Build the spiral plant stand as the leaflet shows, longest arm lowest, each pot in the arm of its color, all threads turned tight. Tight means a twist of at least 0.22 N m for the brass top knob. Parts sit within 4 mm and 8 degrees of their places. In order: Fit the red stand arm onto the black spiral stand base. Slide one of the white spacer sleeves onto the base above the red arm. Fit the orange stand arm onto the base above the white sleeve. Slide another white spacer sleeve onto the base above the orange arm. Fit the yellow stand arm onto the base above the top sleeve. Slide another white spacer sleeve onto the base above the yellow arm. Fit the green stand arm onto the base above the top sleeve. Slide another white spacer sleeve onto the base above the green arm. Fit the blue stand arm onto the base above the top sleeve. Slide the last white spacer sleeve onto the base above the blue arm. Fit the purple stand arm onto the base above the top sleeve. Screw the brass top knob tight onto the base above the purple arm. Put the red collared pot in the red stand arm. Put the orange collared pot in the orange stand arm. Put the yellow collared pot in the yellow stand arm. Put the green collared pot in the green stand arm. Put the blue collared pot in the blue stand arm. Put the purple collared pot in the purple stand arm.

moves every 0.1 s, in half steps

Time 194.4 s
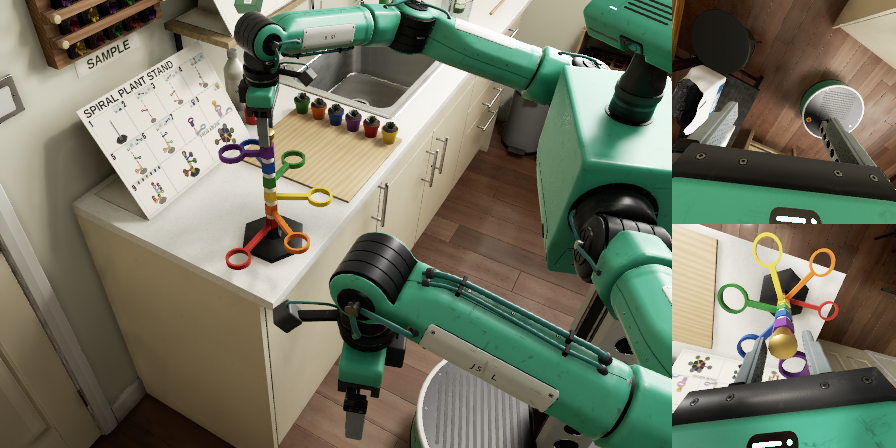C543 R475670494500600500494500400044e549632548 L520662346501600500518500598110e604625309

R503498503500426500500
R503498501500454500500
hold
hold
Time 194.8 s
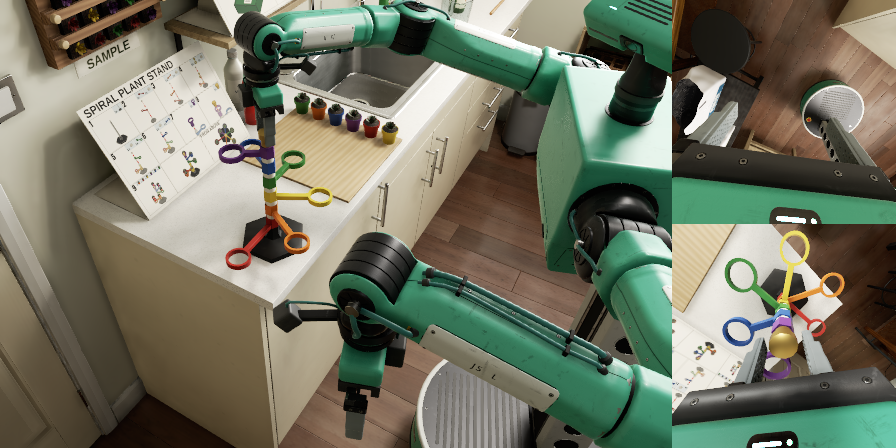C543 R474670494500600500539500408044e549633547 L520662346501600500518500598110e604625309

R505498502
hold
R503498503500500500460
R503498503500500500460
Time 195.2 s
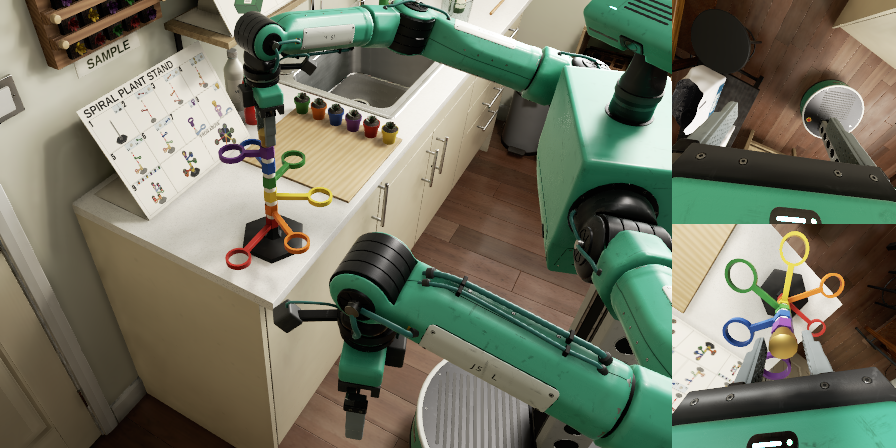C543 R475670494500600500539500408037e549633548 L520662346501600500518500598110e604625309

R503498501500500500462
hold
R504498501500502500500
R504498501500520500500
R504498501500546500500
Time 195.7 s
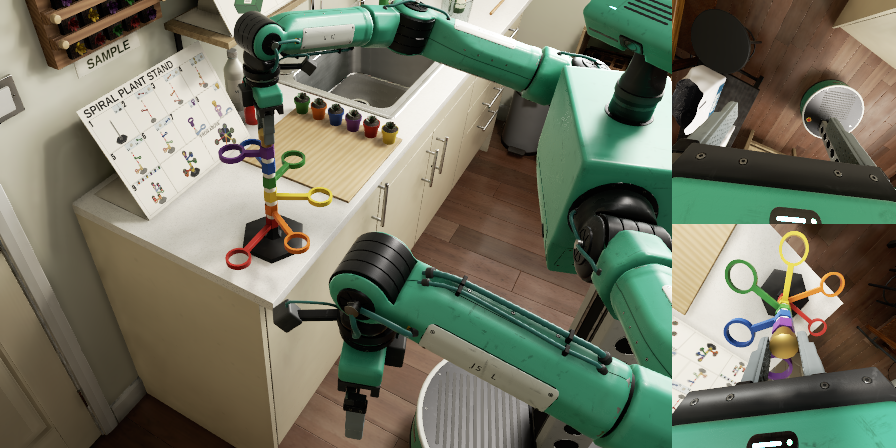C543 R475670494500600500533500406033e549633548 L520662346501600500518500598110e604625309

R504498501500574500500
R504498501500598500500e502490493
R504498501500610500500
R504498501500612500500
